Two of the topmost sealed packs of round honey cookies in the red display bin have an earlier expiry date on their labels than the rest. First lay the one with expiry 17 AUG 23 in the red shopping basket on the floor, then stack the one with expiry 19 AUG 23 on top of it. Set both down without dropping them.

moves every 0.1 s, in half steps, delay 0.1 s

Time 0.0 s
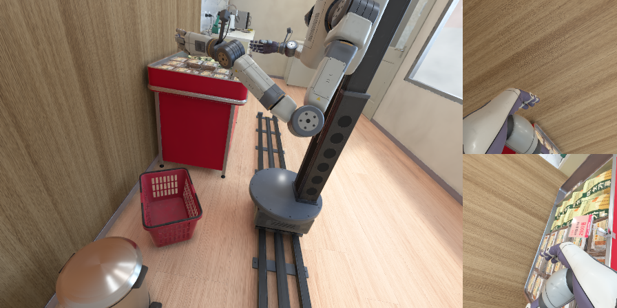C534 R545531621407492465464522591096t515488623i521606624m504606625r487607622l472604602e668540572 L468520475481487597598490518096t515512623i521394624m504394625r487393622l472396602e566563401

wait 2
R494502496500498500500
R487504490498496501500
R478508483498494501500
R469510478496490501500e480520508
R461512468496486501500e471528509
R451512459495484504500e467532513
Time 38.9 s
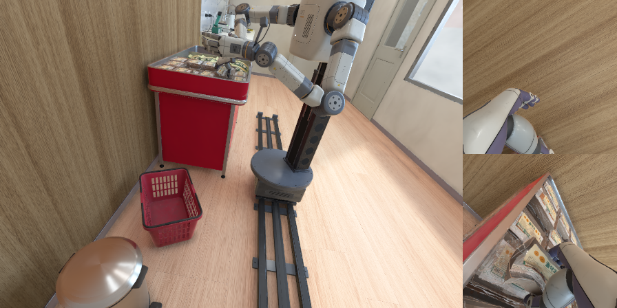C534 R498581602510591541403500524048t517510624i521570625m504576627r488587622l472590609e521498651 L489520491449487585586490551096t515512623i521394624m504394625r487393622l472396602e608563454

R500404500t498508500i500498500e511452522
R500404500t498507500i500499500m500493498e512450519
R500418500
R500440500t499511499i500496499m500492498
Rt499515499i500495499m500491498
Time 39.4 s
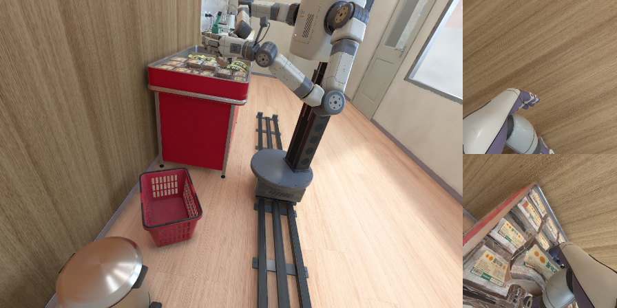C534 R498560602510591540403500524051t517508624i521572625m504576627r488587622l472590609e524487655 L489520491449487585586490551096t515512623i521394624m504394625r487393622l472396602e608563454

R499490498t499516499i500494499
Rt499514500i500495500
Rt498511500i500497500m500492498
hold
Rt499520498i500492498m500490497r500498500l500499500
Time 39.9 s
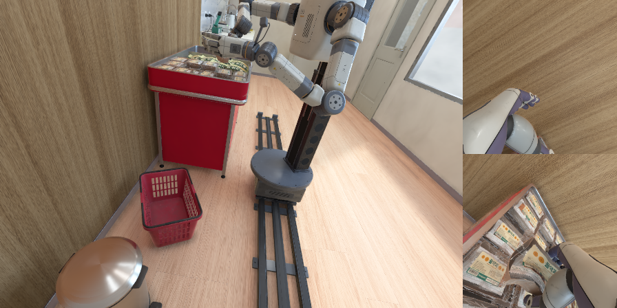C534 R498556602510591541403500524049t517510624i521571625m504576627r488586622l472590609e524486656 L489520491449487585586490551096t515512623i521394624m504394625r487393622l472396602e608563454

Rt500531494i500486496m500487496r500497500
Rt500534493i500485496m500486496r500496500
Rr500496500
Rt499524495i499490498
Rt498518497i499492499
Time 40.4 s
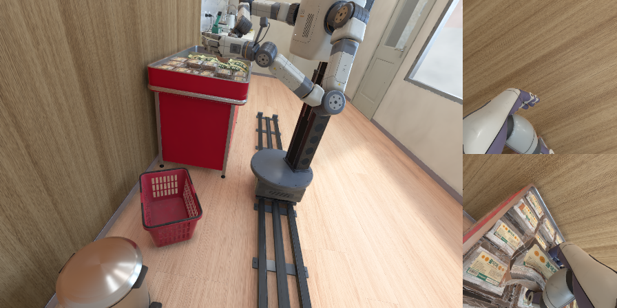C534 R498556602510591541403500524036t518519624i521566624m504573626r488584622l473588609e524486656 L489520491449487585586490551096t515512623i521394624m504394625r487393622l472396602e608563454

Rt498512498i500495499m500491498
Rt497509499i500496499r500499500
Rt497508499i500497499m500492498l500502499
Rt497508500i500498500m500492498 B501501501
Rt498512499i500497500 B502506503
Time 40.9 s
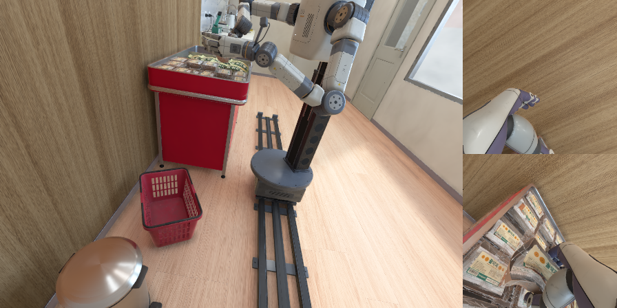C534 R498556602510591541403500524042t518513624i521567625m504573627r488584622l472588609e524486656 L489520491449487585586490551096t515512623i521394624m504394625r487393622l472396602e608563454

Rt498518498i500494499m500490497 B505513508
Rt499523497i499491498m501489497r500498500 B508521513
B511530518
R500498496t498519497i500493498 B515537521
Rt498515498i500495499m500491497 B518543525
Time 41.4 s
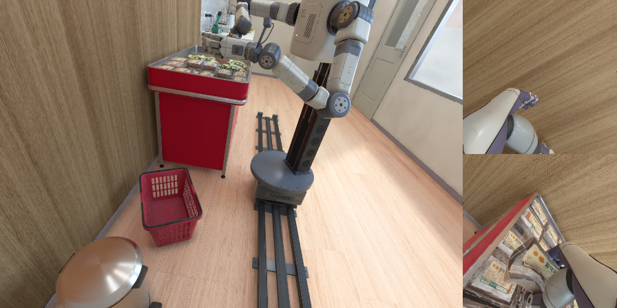C534 R495556590509591541402500521040t518514624i521566625m504572627r488584622l472588609e519486643 L490520478446487583584490554096t515512623i521394624m504394625r487393622l472396602e610563445

Rt498513499i500496500m500492498 B520549529
Rt498511499i500497500m500493498r500499499 B524554533
Rt498511499 B528557535
Rt498511499i500496499 B531560537
B533561538
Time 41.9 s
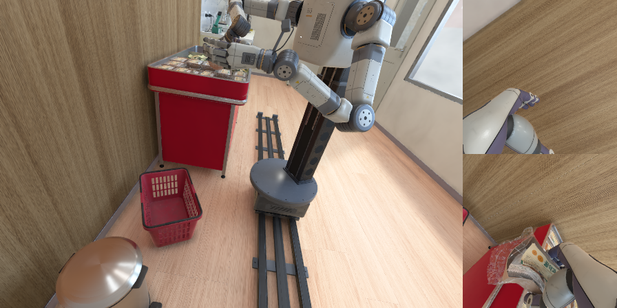C534 R488556547504591542400500510043t518512624i521568626m504573627r488584621l472588609e506486603 L496520435437487576577490563096t515512623i521394624m504394625r487393622l472396602e618563416

B536562539
Rt498515499i500495499 B539562539
Rt498516499 B539559538
Rm500492498 B540557537
B540553536
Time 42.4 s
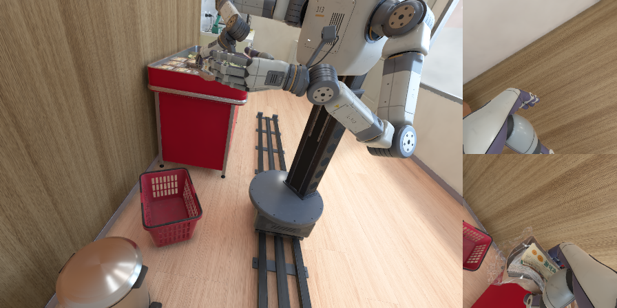C534 R481556490498591542400500496043t518512624i521568625m504573627r488584621l472588609e490486549 L504520380427487567568490573096t515512623i521394624m504394625r487393622l472396602e628563379

Rm500492497 B538548534
Rt498514499 B536544531
Rt498513499 B534538528
B530532524
Rt498514499 B525527521
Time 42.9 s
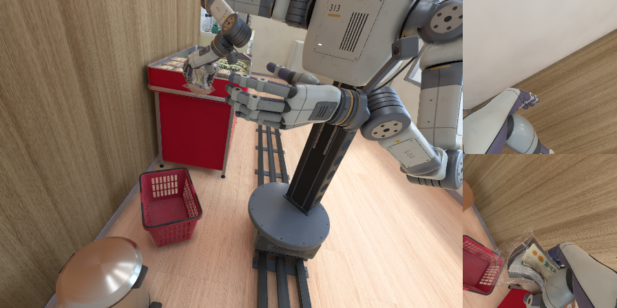C534 R477556442493591542401500484043t518512625i521568625m504572627r488584621l472589609e479486501 L513520336419487557559490580096t515512623i521394624m504394625r487393622l472396602e636563350

Rt498515499 B520521516
B515514511
B508508506
hold
hold
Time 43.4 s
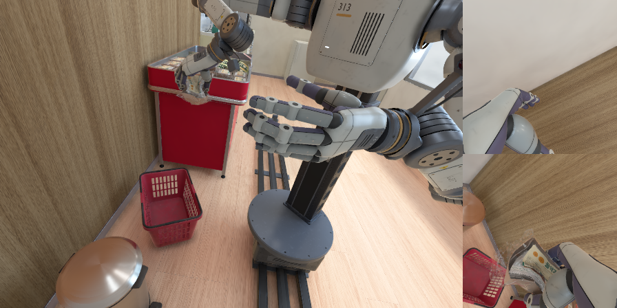C534 R475556421491591541402500478043t518512625i521568625m504572627r488584621l472589609e475486480 L517520317416487553554490583096t515512623i521394624m504394625r487393622l472396602e640563338

hold
hold
hold
hold
hold
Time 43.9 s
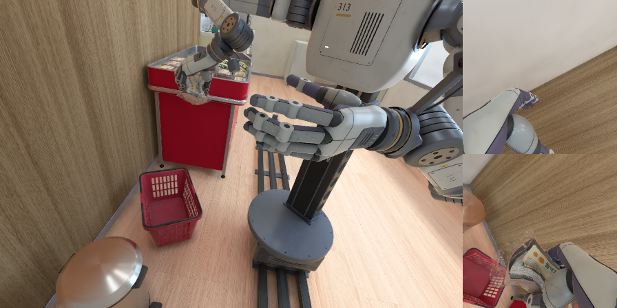C534 R475556421491591541402500478043t518512625i521568625m504572627r488584621l472589609e475486481 L517520317416487553554490583096t515512623i521394624m504394625r487393622l472396602e640563338

hold
hold
hold
R500500500 L500502500
R500506500e500506500 L500506500e500508500
R500516500e500516500 L500516500e500518500
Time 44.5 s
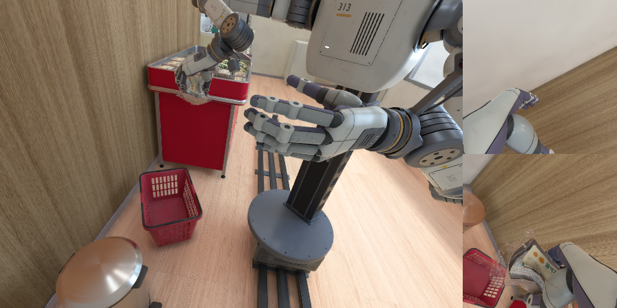C534 R476556421491591541402500478043t518513625i521568625m504572627r488584621l472589609e475486480 L517520317416487553554490583096t515512623i521394624m504394625r487393622l472396602e640563338

R500526500e500528500 L500528500e500530500
R502536499e500538500 L500538500e500540500
R502546499e500546500 L500548500e503546501
R500556500e499552498 L502556499e504546500
R500554500e499552498 L502556499e504546500
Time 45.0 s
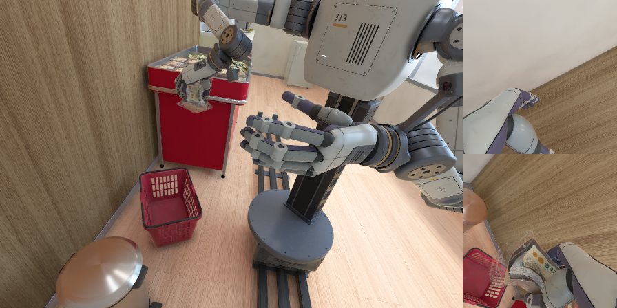C534 R476564421491591541402500478043t518513625i521568625m504572627r488584621l472589609e475493480 L517527317416487553554490583096t515512623i521394624m504394625r487393622l472396602e640570338

R500552500e499550498 L500554500e504546500
R502542499e500544500 L500546500e500546500
R502542499e500544500 L502546499e500546500
R502544499e500546500 L502546499e500548500
R500546500e500548500 L501548502e500548500
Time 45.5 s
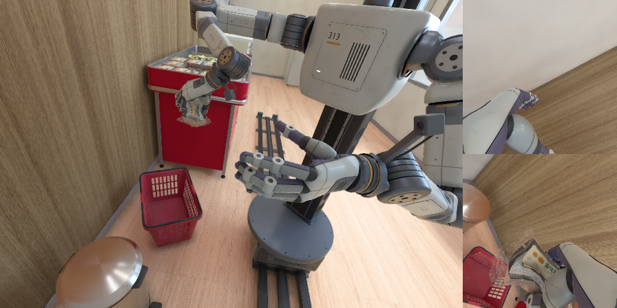C534 R476576421491591541402500478042t518513625i521568625m504572627r488584621l472589609e475505480 L518540317416487553554490583096t515512623i521394624m504394625r487393622l472396602e641581338

R500548500e500548500 L500548500e500548500
R500544500e500546500 L500546500e500548500
R500544500e500546500 L500546500e500546500
R499542498e500544500 L500544500e500546500
R500544500e500546500 L500546500e500546500
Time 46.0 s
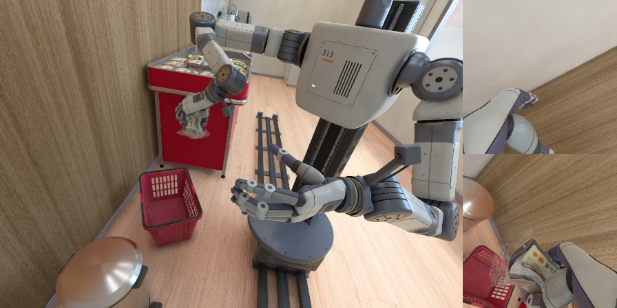C534 R476588421491591541402500478042t518513625i521568625m504572627r488584621l472590609e475517480 L518552317416487553554490583096t515512623i521394624m504394625r487393622l472396602e641593338

R502546499e500546500 L500548500e500548500
R502546499e500546500 L500548500e500548500
R500544500t498514499e500546500 L500544500e500546500
R500542500e500544500 L502542499e500546500
R500544500e500546500 L502546499e500546500
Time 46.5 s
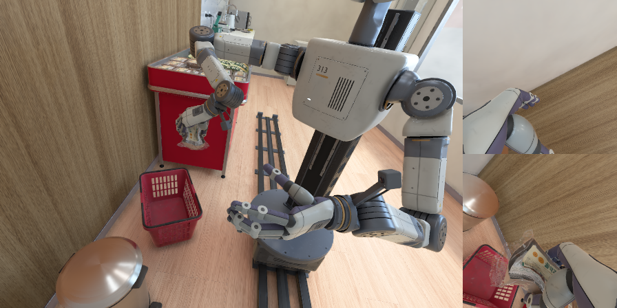C534 R476599421491591541402500478042t518513625i521568625m504572627r488584621l472590609e475528480 L517563317416487553554490583096t515512623i521394624m504394625r487393622l472396602e641604338

R500544500e500546500 L501546502e500548500
R500546500t498515498e500546500 L500548500e500548500
R500544500e500546500 L500544500e498548501
R502540499e500544500 L500540500e497546499
R502530499e501538502 L500532500e495544498
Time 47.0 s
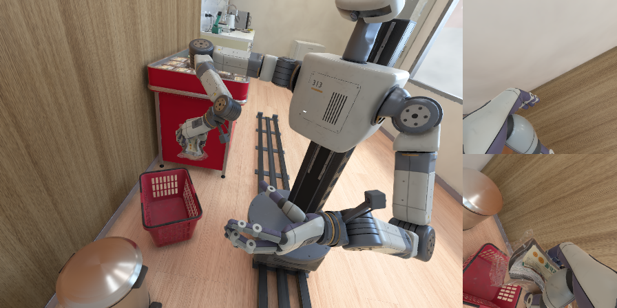C534 R476611421491591541402500478042t518513624i521568625m504572627r488584621l472590609e475540480 L518574317416487553554490583096t515512623i521394624m504394625r487393622l472396602e641615338

R500518500t498513499e501526502 L500520500e496530500
Re501512502 Le498514501
Rt498512499i499496499
hold
Rt498513499
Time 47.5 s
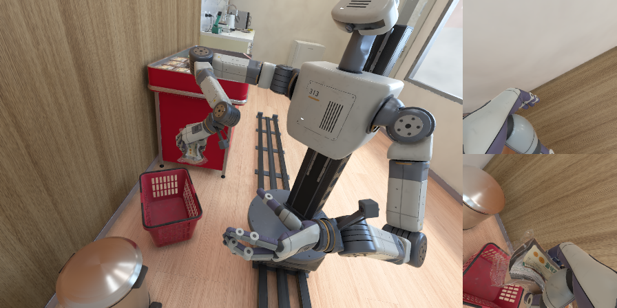C534 R476615421491591541402500478043t518513624i521568625m504572627r488584621l472590609e475545481 L518578317416487553554490583096t515512623i521394624m504394625r487393622l472396602e640622338

Rt498514499i500495499
Rt498515499i500494499 L500502500
R500502500t498516498m500491497 L500504500
R500508500e499506498 L500510500e502510499
R500518500t498515498e499516498 L500518500e500520500
R502528499t498514499i500495499m500492498e500530500 L500530500e500532500
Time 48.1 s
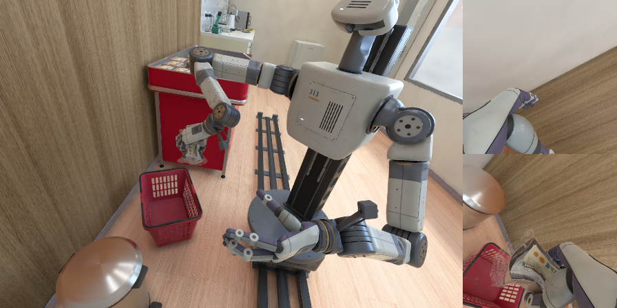C534 R476616421491591541402500478041t518514624i521568625m504572627r488584621l472590609e475545480 L518580317416487553554490584096t515512623i521394624m504394625r487393622l472396602e640622338

R502538499t498513499e500540500 L500538500e500540500
R500548500t498512499i500496499e500548500 L500550500e503546501
R500556500t498512499e499550498 L502558499e505548502
R500556500e499550498 L502558499e505548502
R500550500e499548498 L500552500e503548501
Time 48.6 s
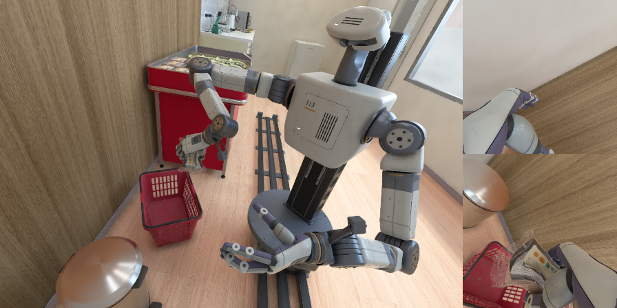C534 R476627421491591541402500478042t518513624i521568625m504573627r488584621l472590609e475555480 L518591317416487553554490583096t515512623i521394624m504394625r487393622l472396602e641631338

R499544498e500546500 L500546500e500546500
R500544500t498513498e500546500 L501546502e500546500
R500546500i500495499e500546500 L500548500e502546499
R502544499t498514499e500546500 L500546500e500546500
R502544499e500546500 L500546500e500546500
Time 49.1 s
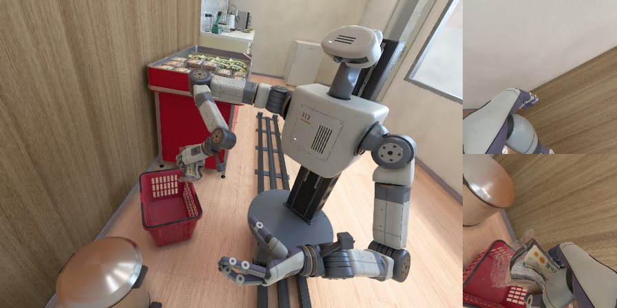C534 R476639421491591541402500478042t518513624i521568625m504573627r488584621l472590609e475567480 L518603317416487553554490583096t515512623i521394624m504394625r487393622l472396602e641643338

R500542500e500544500 L500544500e500546500
R500546500e500546500 L500546500e500546500
R500544500e500544500 L500544500e500546500
R500544500e500546500 L500546500e500546500
R500540500e500544500 L500544500e500546500
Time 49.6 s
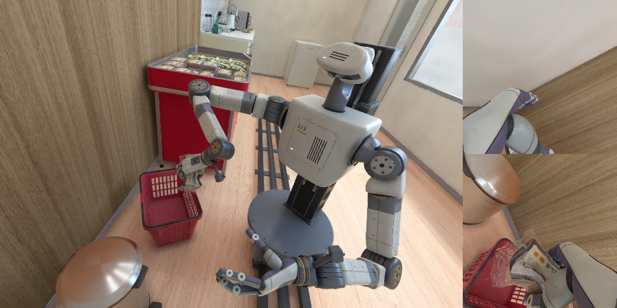C534 R476650421491591541402500478042t518513624i521568625m504573627r488584621l472590609e475578480 L518614317416487553554490583096t515512623i521394624m504394625r487393622l472396602e641654338

R500542500e500544500 L500544500e500546500
R500544500e500544500 L500544500e500546500
R500546500e500546500 L500546500e500546500
R499542498e500544500 L500544500e500546500
R500544500e500546500 L500546500e500546500
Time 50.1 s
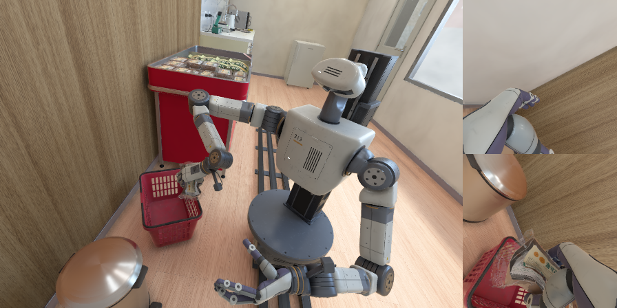C534 R476661421491591541402500478042t518513624i521568625m504573627r488584621l472590609e475589480 L518625317416487553554490583096t515512623i521394624m504394625r487393622l472396602e641665338

R502544499e500546500 L500544500e500546500
R502544499e500546500 L500546500e502546499
R500540500e500542500 L500542500e500546500
R500532500e501538502 L502534499e496546500
R500522500e501528502 L500522500e496534500
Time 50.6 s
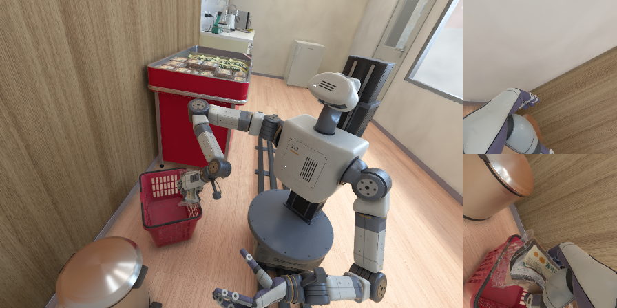C534 R476672421491591541402500478042t518513624i521568625m504573627r488584621l472590609e475600480 L517635317416487553554490583096t515512623i521394624m504394625r487393622l472396602e641676338

L501510502e497518499
hold
hold
hold
hold
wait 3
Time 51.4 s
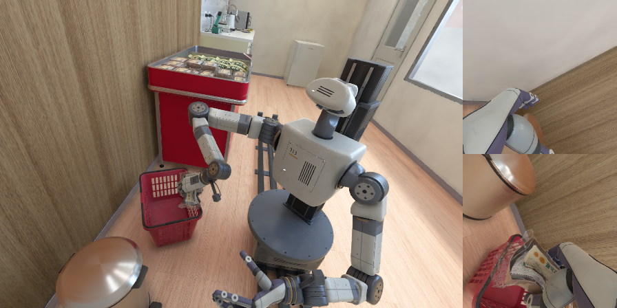C534 R476674421491591541402500478042t518513624i521568625m504572627r488584621l472590609e475604480 L518637317416487553554490583096t515512623i521394624m504394625r487393622l472396602e640680338

R484506519499506498500
R466512544501510497500
R444520570500516496500t498513498 L500500500
R435524584500520494500
R425526593500524494500t498513499e532506591
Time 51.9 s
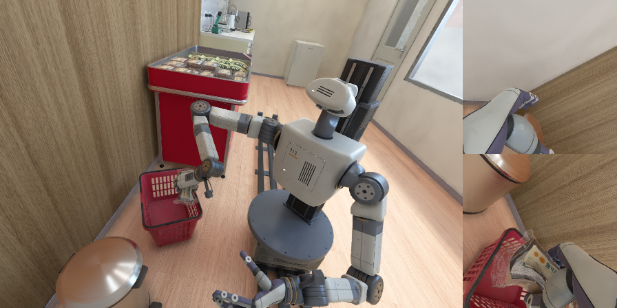C534 R469677430496591542401502486042t518513624i521568625m504572627r488584621l472590609e477605489 L518637317416487553554490583096t515512623i521394624m504394625r487393622l472396602e640680338

R424526595500524494500e533502577
R424526595500524496500e532502569
R426528595500524494500
R427534592500524494500
R428544589500524494500
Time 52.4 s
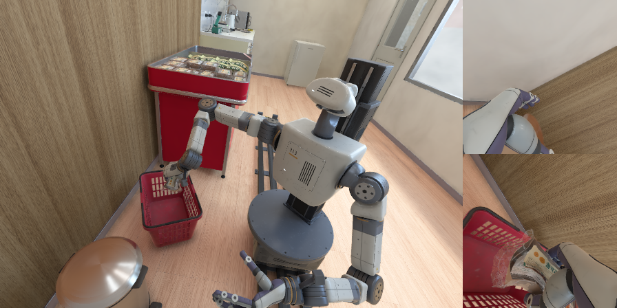C534 R451684453510591541401508506042t518512624i521568625m504572627r488584621l472590609e485606507 L518637317416487553554490583096t515512623i521394624m504394625r487393622l472396602e640680338

R435562580500522496500
R446580569500522496500
R462598550501514497500e486520476
R476610531e477522460
R488618513i499496499
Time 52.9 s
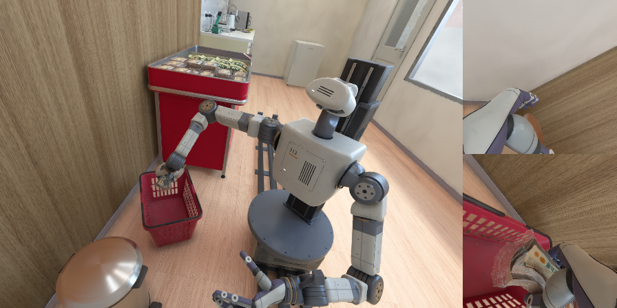C534 R438702470521590538403513522042t518513624i521568625m504572627r488584621l472590609e486610510 L518637317416487553554490584096t515512623i521394624m504394625r487393622l472396602e640680338

R495620504t498512499
R500622500
R502622499t498513499
R502620499e489564435
R500620500e494570431
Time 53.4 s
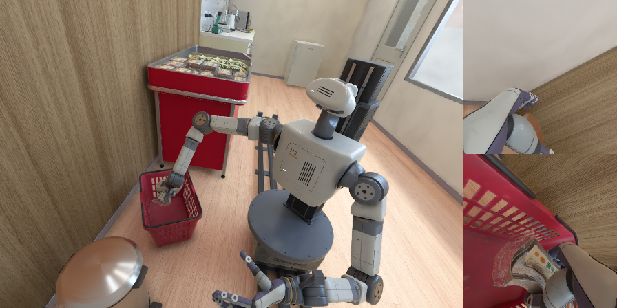C534 R437732471520590539403512522042t517513624i521568625m504572627r488584621l472590609e481621496 L518637317416487553554490583096t515512623i521394624m504394625r487393622l472396602e640680338

R500620500e502578430
R499614498e511584435
R500592500e515574446
R499572498e519562456
R500552500e517548467
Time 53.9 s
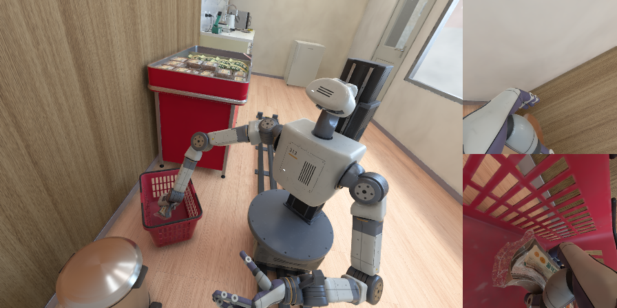C534 R437759471520590539403512522042t517513624i521568625m504572627r488584621l472590609e482640480 L518637317416487553554490583096t515512623i521394624m504394625r487393622l472396602e640681338

R499544498e517542472
R500538500e516538474
R500534500
R500522500
hold
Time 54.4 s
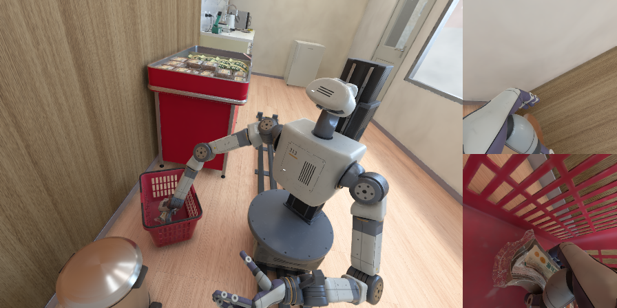C534 R437769471520590539403512522042t517513624i520568625m504572627r488584621l472590609e486650473 L518637317416487553554490583096t515512623i521394624m504394625r487393622l472396602e640680338

hold
R500498500
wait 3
R498498501
hold
hold
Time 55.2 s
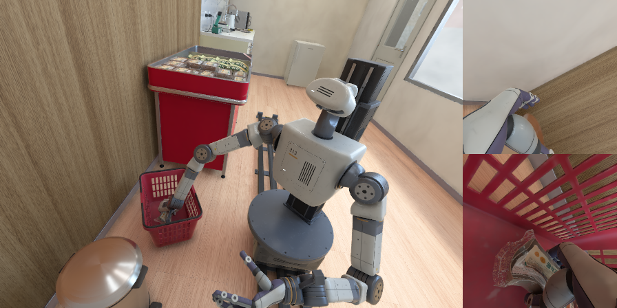C534 R437770471520590539403512522042t517513624i520568625m504572627r488584621l472590609e487652472 L518637317416487553554490583096t515512623i521394624m504394625r487393622l472396602e640680338

hold
R500500500
R502504499
R501508497
R501510497
R499512498
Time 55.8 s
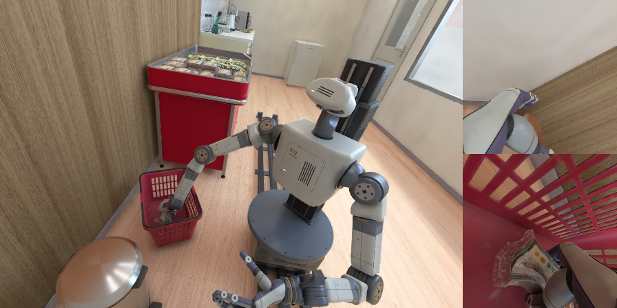C534 R437771471520590539403512522042t517513624i520568625m504572627r488584621l472590609e487653472 L518637317416487553554490583096t515512623i521394624m504394625r487393622l472396602e640680338

R500512500500502500500
R500512500
R500510500
R498510501
R500510500
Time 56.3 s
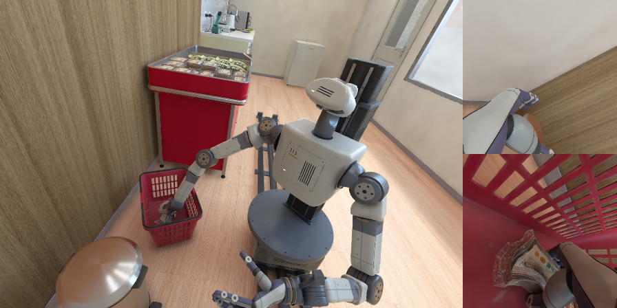C534 R437774471520590538403512523042t517513624i520568625m504572627r488584621l472590609e490657469 L518637317416487553554490583096t515512623i521394624m504394625r487393622l472396602e640680338

R500512500
R499512498
R499510498
R502498499
hold
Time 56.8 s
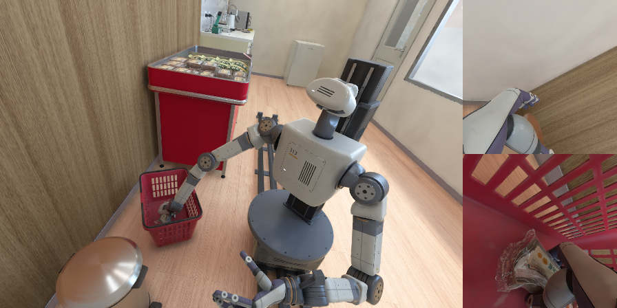C534 R437776471520590538403512523040t516513624i520565624m504571627r488584621l472590609e492660467 L518637317416487553554490583096t515512623i521394624m504394625r487393622l472396602e640680338

hold
R502498499
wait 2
R498500501t499511499i500498500m500495498r500500501l501501500
Rt499498501i501512502m500509500r500509501l501507497
Rt498479498i501534499m500530498r500521498l501513494
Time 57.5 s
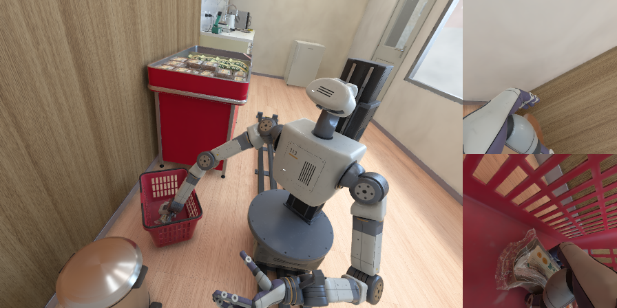C534 R437776471520590538403512523042t516513624i520567625m504572627r488585621l472591609e492659468 L518637317416487553554490583096t515512623i521394624m504394625r487393622l472396602e640680338

Rt499473496i501541497m500534496r500522496l501515492
Rt499473493i501536494m500528495r500518496l501511493
Rt500485495i501529490m500518495r500510497l500505496
Rt500495498i501519491m500507497r500505499l499504497
Ri500506498m500502499l498506496
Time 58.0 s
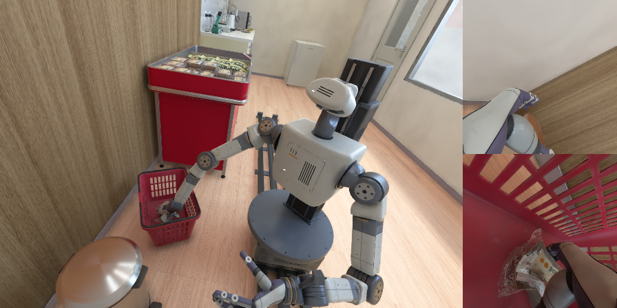C534 R437776471520590538403512523096t515481619i521613620m504612622r487612618l473606601e492659468 L518637317416487553554490583096t515512623i521394624m504394625r487393622l472396602e640680338

Ri500494503
Ri500491504l499504497
Rl500500499
Ri500498501
hold
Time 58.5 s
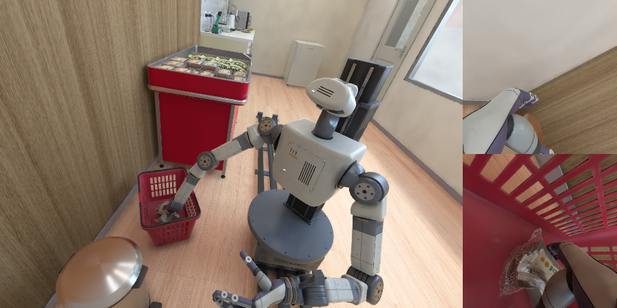C534 R437776471520590538403512523096t515481619i521613620m504614621r487614618l472610598e492659468 L518637317416487553554490583096t515512623i521394624m504394625r487393622l472396602e640680338

Rl500500501
Rl500501500
hold
hold
hold
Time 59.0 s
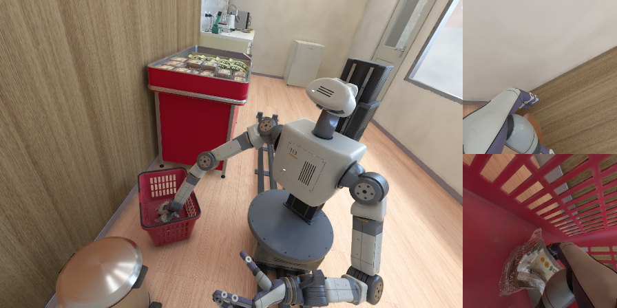C534 R437776471520590538403512523096t515481619i521613620m504614621r487614618l472610598e492659468 L518637317416487553554490583096t515512623i521394624m504394625r487393622l472396602e640680338

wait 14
R500496500
R500480500
R500462500
R500448500
R502450499
